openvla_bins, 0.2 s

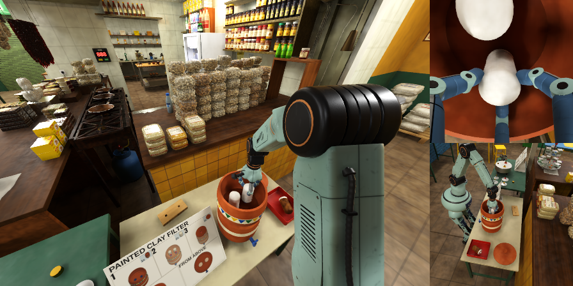R 166 218 702, 0 82 58, 15 -57 81, 44, tips 0 -32 146, 24 15 146, -25 16 146. Base. Camera 889, 0 -82 -58

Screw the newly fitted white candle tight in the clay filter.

128 128 128 126 195 175 52 128 128 128 128 128 128 128 128 128 128 128 128
